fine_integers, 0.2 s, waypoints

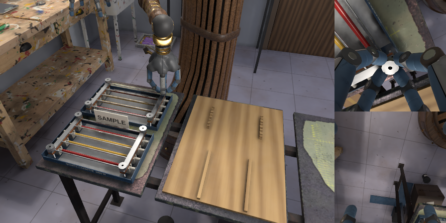R 462 -353 236, 0 0 -100, 0 100 0, 195, tips 0 -110 179, 109 0 179, 0 109 179, -109 0 179. L 480 303 68, 0 0 -100, -67 -75 0, 21, tips 0 20 178, 21 0 178, 0 -20 178, -20 0 178. Camera 1049 1027 730, -48 -59 -65, -77 63 -1
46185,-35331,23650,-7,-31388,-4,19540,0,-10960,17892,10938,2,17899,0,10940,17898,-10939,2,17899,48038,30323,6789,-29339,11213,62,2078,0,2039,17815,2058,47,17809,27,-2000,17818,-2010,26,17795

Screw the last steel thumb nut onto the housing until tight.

46200,-35349,23630,-10,-31392,-10,19540,0,-10955,17894,10935,2,17900,0,10935,17900,-10935,2,17900,48071,30281,6860,-25897,17751,13,597,0,952,17281,471,-3,16927,70,-355,16936,-453,22,16918
